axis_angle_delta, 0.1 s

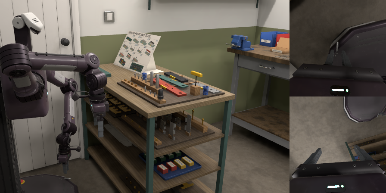R 338 -372 827, 0 0 -100, 0 100 0, 110. L 197 142 328, 0 0 -100, -33 -94 0, 24. Base. Camera 186 -1505 1361, 28 90 -33, 96 -29 1

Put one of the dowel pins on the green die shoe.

right position: 0.0 0.0 -0.6
left position: -0.1 0.0 -0.6; rotation: 0.88 -0.01 -0.47 0.1
base: 0.0 0.0 0.0
